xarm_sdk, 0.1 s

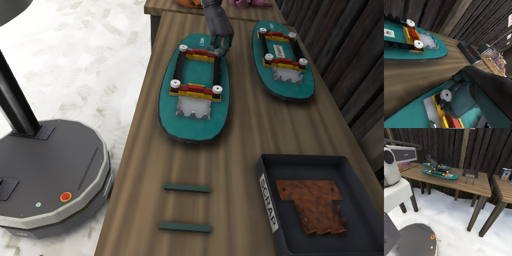R 767 117 919, 0 1 -100, 59 -80 -1, 20, tips 14 30 122, 24 64 123, 6 64 123, -8 29 64, -17 31 56. Base. Camera 705 -640 1338, 1 68 -73, 99 10 10
arm.set_servo_cartesian([766.6, 117.0, 919.3, -179.6, 0.0, 36.4])
arm.set_gripper_position(179)
arm.move_thumb(13.9, 29.7, 121.7)
arm.move_index(24.3, 64.4, 122.7)
arm.move_middle(5.7, 64.3, 122.6)
arm.move_ring(-8.0, 28.9, 64.1)
arm.move_little(-16.7, 31.4, 55.9)
base.move(0.0, 0.0, 0.0)

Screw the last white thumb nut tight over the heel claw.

arm.set_servo_cartesian([767.3, 116.7, 920.1, -180.0, 0.4, 9.3])
arm.set_gripper_position(46)
arm.move_thumb(16.9, 42.6, 117.7)
arm.move_index(22.8, 56.7, 120.9)
arm.move_middle(5.9, 56.9, 119.9)
arm.move_ring(-8.3, 28.8, 63.2)
arm.move_little(-15.9, 31.0, 57.6)
base.move(0.2, 0.0, 0.0)
